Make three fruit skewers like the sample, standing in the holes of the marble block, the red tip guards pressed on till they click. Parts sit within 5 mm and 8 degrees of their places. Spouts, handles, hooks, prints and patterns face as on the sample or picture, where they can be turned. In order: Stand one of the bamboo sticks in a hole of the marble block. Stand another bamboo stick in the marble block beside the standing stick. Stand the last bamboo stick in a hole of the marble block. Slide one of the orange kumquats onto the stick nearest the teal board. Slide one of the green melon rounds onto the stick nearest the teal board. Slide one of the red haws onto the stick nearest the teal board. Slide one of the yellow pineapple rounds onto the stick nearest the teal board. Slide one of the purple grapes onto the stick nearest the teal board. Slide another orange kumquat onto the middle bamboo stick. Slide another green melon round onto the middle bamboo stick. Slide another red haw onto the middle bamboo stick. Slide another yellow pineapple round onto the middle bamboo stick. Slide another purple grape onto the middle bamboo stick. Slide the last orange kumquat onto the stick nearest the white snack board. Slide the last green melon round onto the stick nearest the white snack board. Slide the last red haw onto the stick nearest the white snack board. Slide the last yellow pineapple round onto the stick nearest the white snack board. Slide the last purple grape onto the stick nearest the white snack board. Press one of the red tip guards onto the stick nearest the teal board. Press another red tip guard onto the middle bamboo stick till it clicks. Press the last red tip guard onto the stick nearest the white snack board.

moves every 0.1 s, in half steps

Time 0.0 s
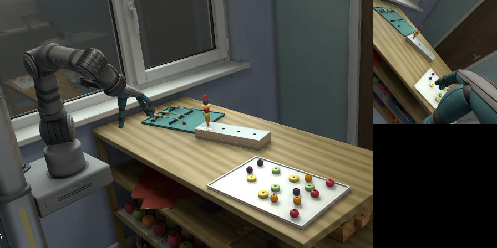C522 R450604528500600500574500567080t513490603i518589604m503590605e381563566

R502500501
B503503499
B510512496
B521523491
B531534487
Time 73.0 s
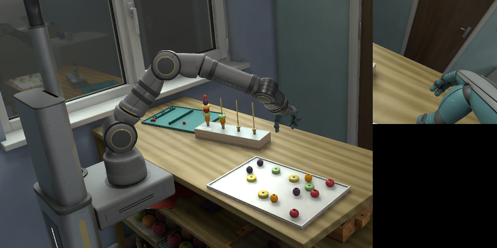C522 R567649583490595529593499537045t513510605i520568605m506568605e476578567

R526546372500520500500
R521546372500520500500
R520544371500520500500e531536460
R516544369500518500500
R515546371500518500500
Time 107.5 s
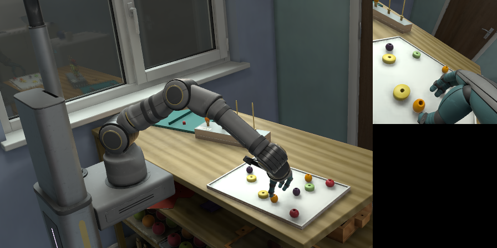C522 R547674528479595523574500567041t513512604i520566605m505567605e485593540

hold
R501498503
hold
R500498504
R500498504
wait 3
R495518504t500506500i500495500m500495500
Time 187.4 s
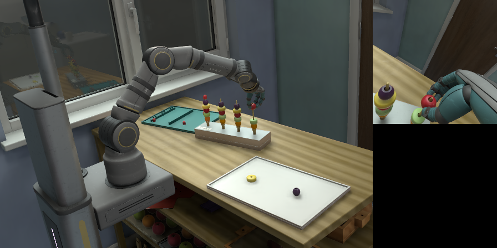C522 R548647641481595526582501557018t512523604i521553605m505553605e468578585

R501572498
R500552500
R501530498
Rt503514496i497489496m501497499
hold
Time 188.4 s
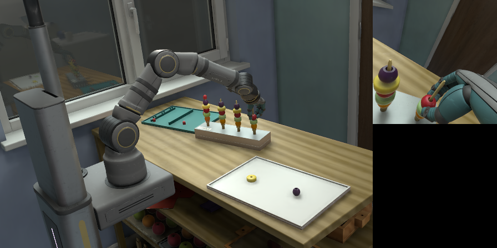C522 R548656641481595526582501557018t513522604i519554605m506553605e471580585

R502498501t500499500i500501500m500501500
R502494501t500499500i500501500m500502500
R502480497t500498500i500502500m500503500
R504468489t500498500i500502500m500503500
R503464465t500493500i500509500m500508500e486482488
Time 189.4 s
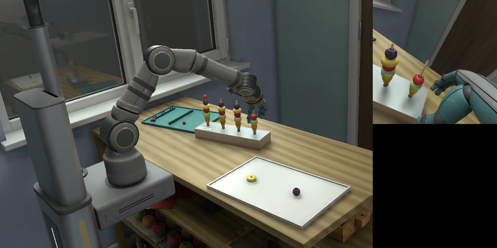C522 R546653623480595523575499567050t513508605i520571606m506571606e469575577

R477538370498458495500i500501500
R475540369498456495500
R475540369498456495500
R474540371497456494500
R474542371497458494500
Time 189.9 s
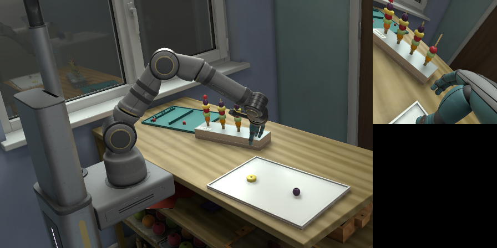C522 R541661594479596516550497587052t513507605i520571606m506571605e474576566

R475542373497458494500
R475548381498460495500
R476550395498462495500
R479550424500470496500
R484544452499478497500
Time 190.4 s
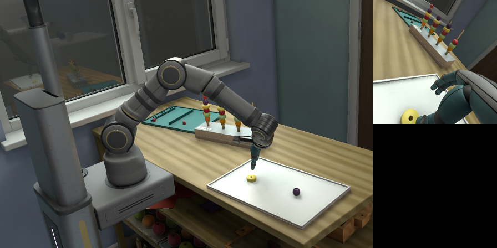C522 R536670571480597509525496597052t513507605i520571606m506571605e480582557

R490530476498488499500
R496514491498494499500
hold
hold
hold
hold
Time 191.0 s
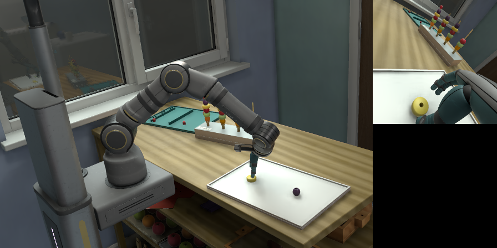C522 R534675567480598507517496598052t513507605i520571606m506571605e482585555

R496516503t500502500i500498500m499497500
R493532505t500505500i500496500m499495500
R493540505e512516507
R494534503t500504500i500496500m500495500
R496522503t500504500i500495500m500495500
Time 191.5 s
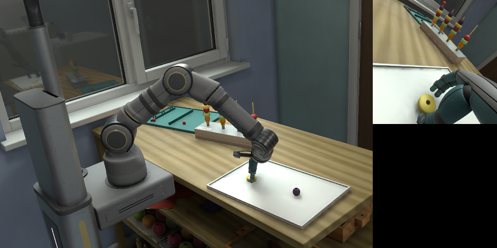C522 R533681567480598507518496598042t513512605i520567606m505565605e484587556

R497512501t500504500i500495500m500495500
Rt500504500i500495500m500495500
Rt500504500i500494500m500495500
Rt500504500i500494500m500495500
Rt499505500i500494500m500495500
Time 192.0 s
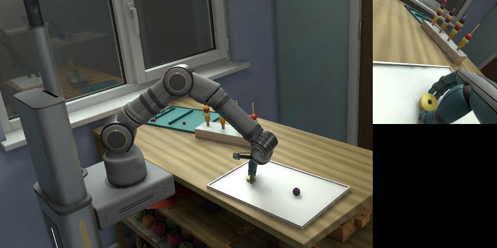C522 R533682567480598507518496598030t513516605i520559606m505559605e484587556

Rt499500500i500494500m501500500
Rt500503499i500498499m500499499
Rt501509498i500496498m500496498
R500498500t502515497i499495498m500494498
R500484500t501513498
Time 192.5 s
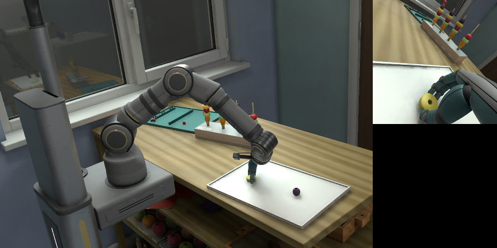C522 R533682567480598507518496598026t513518604i520557605m505557605e484587556

R500468504i499494499
R505450519
R511438538t501512497m499494498
R519432559500504500500i499493498
R526428576500508500500t502512497
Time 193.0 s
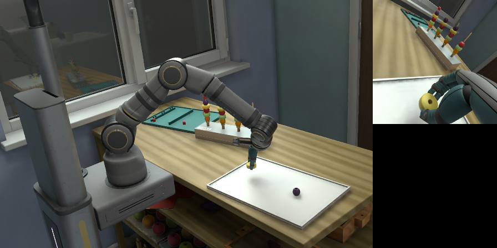C522 R535671574480598507519496598025t513519604i520557605m505557605e480582558

R531426591500510500500
R534422599500512500500t502513497
R534422606500512500500
R533422608500512500500
R530424609502512501500
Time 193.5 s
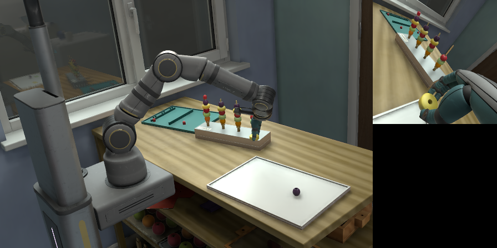C522 R541656594481598508526497596025t513519604i520557605m505556605e476578566

R526424609502512501500
R522426611500512500500
R519426614501512498500
R515432616501512498500
R512438617501514498500
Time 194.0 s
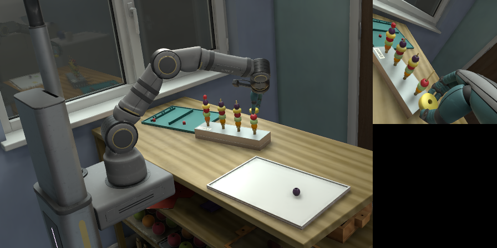C522 R546639620482598510535497593025t513519604i520557605m505556605e473578573

R510458616500512500500
R507478610500512500500
R506500588
R506512563503506499500
R504514534
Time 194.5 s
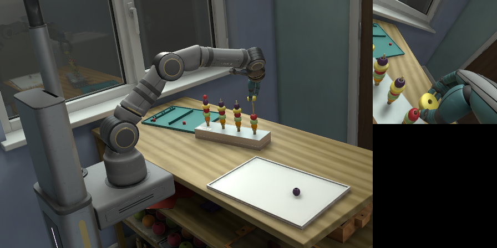C522 R547636640482598512542497591025t513519604i520557605m505556605e475582582

hold
R501502503500502500500
hold
hold
hold
R503504499
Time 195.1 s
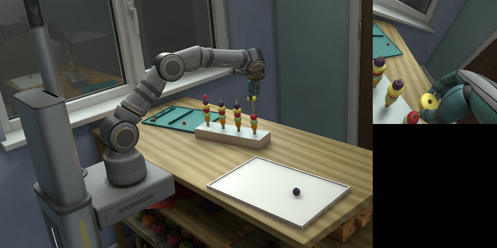C522 R547637641483598512543496590025t513519604i520557605m505556605e475583582

R504510497t501514497i499492498
R504514497m501495498
R503516499
R500518500
R500522500
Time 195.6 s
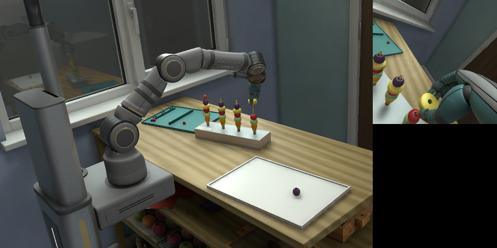C522 R548639641483598512543496590025t513519604i520557605m506556605e476584582

R501532498
R501542498
R501552498
R500554500e506512510
R500548500
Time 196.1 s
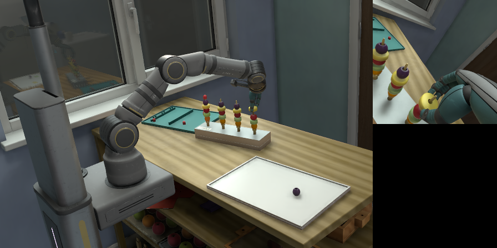C522 R548647641483598512543496590025t513519604i520557605m506556604e477585583

R500538500
R500526500
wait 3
R500502500t501507498i499496499m500497499
R500500500t500501500i500499500m500499500
R500498500t500499500i500501500m500501500
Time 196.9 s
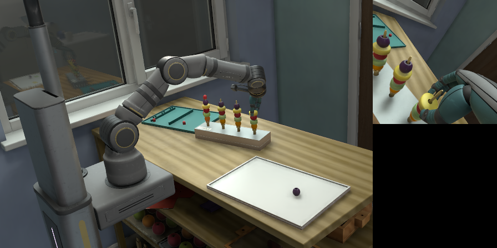C522 R548652641483598512543496590026t513518604i520557605m506556604e477586584

R501494498t500499500i500502500m500502500
R504480497t500499500i500503500m500503500
R509468492t500498500i500503500m500503500
R517464470t500493500i500508500m500508500
R523472447t500495500
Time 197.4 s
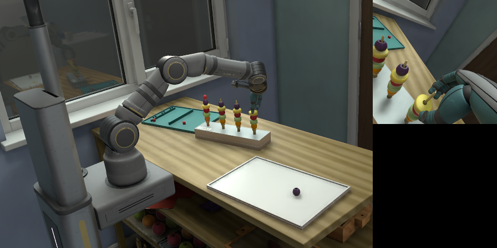C522 R549648640483598512543496590034t513515604i521562605m506561605e477586583

R529488420500506500500
R533502404500510500500m499502501
R536516387499516502500
R537522376499518502500
R536528371499520502500
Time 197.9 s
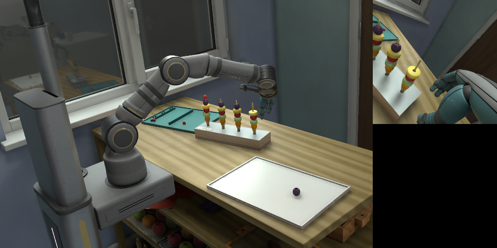C522 R556648619483598513549497587043t513511604i521567605m505567606e479584575

R533530372497520501500
R531532371497518501500
R527532371497518501500
R523532369500518500500
R519530368500520500500e511510460
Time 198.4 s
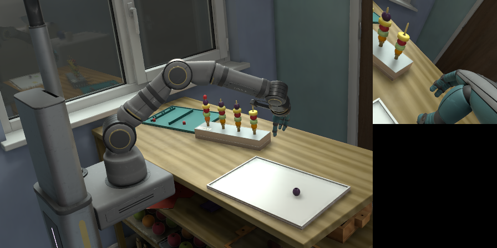C522 R563655592485598515561498579043t513511604i521567605m505567606e482585565

R513532367499520502500
R508532367497520501500
R503532369497520501500
R500532369497520501500
R498534368499520502500
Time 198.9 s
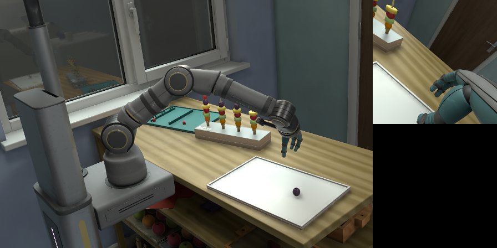C522 R565662563486598516572499569043t513511604i521567605m505567606e485588556

R497536370499518502500
R497540379500518500500
R497542395498516499500
R498544423498514499500
R498542451497510501500
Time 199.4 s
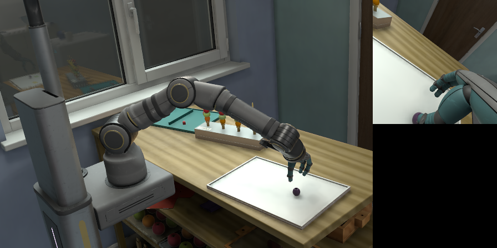C522 R565670538488598517580499559043t513511604i521567605m505567606e487594545

R499530477
R499514493
hold
hold
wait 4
R501498503
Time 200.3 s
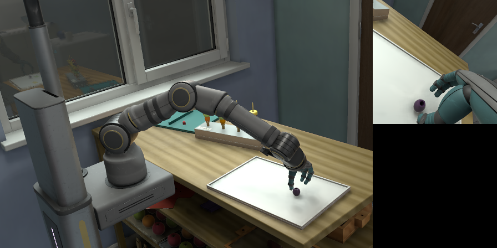C522 R564674536488598517582500557043t513511604i521567605m505567606e488596544

hold
hold
R497516505t500506500i499495500m500495500
R495532509
R494542510i500495500m500494500
R496534507t500504500i500495500m500494500
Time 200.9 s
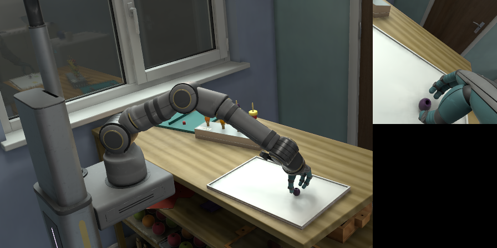C522 R564678537488598517582500557033t513516604i520562605m505562606e488597544

R497522505t500504500i500495500m500494500
R498512503i500495500m500494500
R499506502t499504500i500495500m500494500
Rt499504500i500495500m500494500
Rt500504500i500495500m500494500
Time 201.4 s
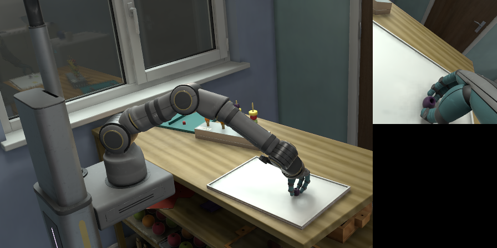C522 R563681537488598517582500557020t513521605i520554605m505553606e489598544

Rt500499500i500495500m500499499
Rt500499500i500495500
Rt500502500i500499500m500498499
Rt501509498i500498499m500495499
R502498501t501514497i499497498m500493498
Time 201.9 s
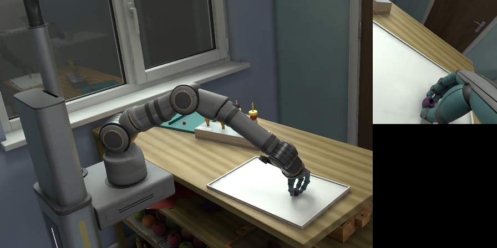C522 R563681537488598517582500557017t513521605i520551605m505551605e489598544

R502484501t501512497m500494498
R500468504i499496499
R498452524i499495499m500494498
R496446548t500510498
R496446576e480450548
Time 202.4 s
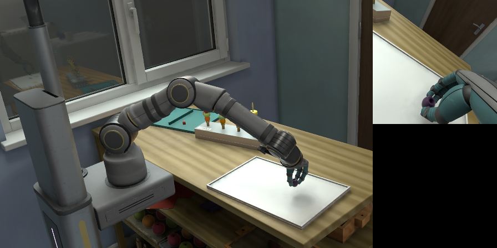C522 R563674542488598517582500557016t513522604i520551605m505550606e487594546

R496446597
R498448614
R498448623
R496448626t500512497
R495450628502500501500t500511498i500496499
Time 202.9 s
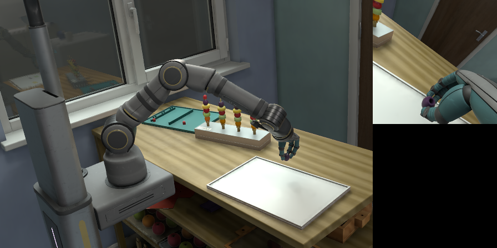C522 R562662566488598517582500557016t513522605i520551605m505550606e481583558

R492450629t500512497
R490450628i499495498m499493497
R486450627t500511497i499496498m499494497
R482450625t500510497
R478450625t500511497
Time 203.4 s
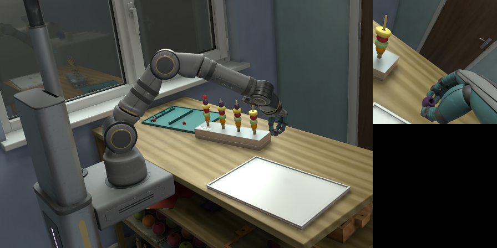C522 R559652594488598517582500557015t513522605i520551605m505550605e474577568

R476450624
R472450624
R470452623
R468450622
R468452622t499510497i499496499
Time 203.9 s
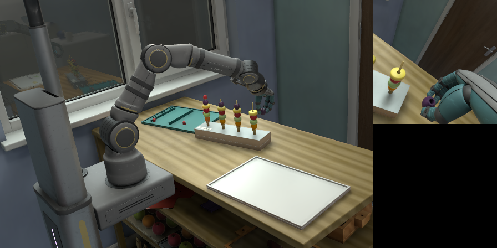C522 R553641620488598517582500557015t513522605i520551605m505550605e467573577

R469454616e474500545
R471462608
R477478586
R484492565
R492500535
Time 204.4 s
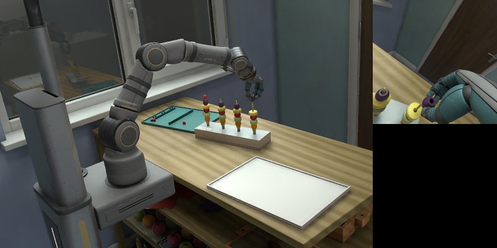C522 R547636640488598517582500557015t513522604i520551605m505550605e462574585

R498500515
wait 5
R501500498
hold
R502500497
hold
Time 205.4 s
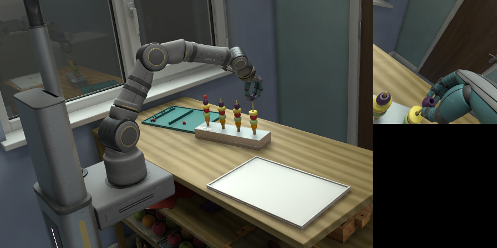C522 R547636641488598517582500557015t513522604i520551605m505550605e463574586

hold
hold
R500502500
R499506502
R499510502
R500514500
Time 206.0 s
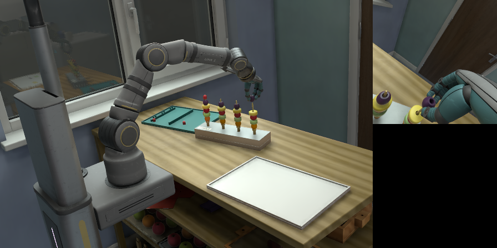C522 R547637641488598517582500557015t513522604i520551605m505550605e463574586

R501518498
R501524498
R501538498
R501548498
R501550498t499512497m500494497
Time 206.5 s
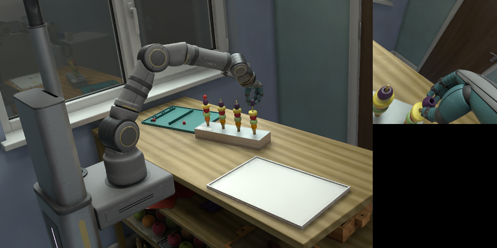C522 R547642641488598517582500557015t513522604i520551605m505549605e464575586

R502542501t499513497m500493497
Rt499514496i500495499
R500514500t499515496
Rm500492497
R501504498
